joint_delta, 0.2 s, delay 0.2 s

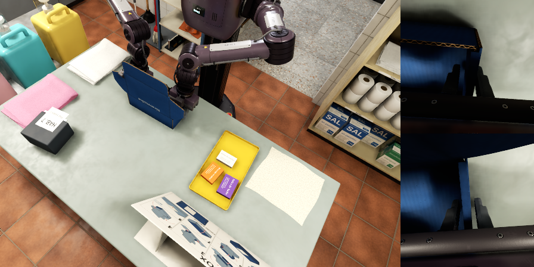R joints 100 30 -106 100 -75 -1 162, 499 -103 887, 14 0 -99, -2 -100 0, 24. L joints 104 30 -112 101 -70 1 159, 503 114 887, 14 -1 -99, 3 100 0, 24. Torso joints 689. Base. Camera 1046 426 1749, -49 -19 -85, -49 86 9

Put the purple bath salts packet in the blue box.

R499502498502502498500500 L499499498500503498500500 T506 B500500500
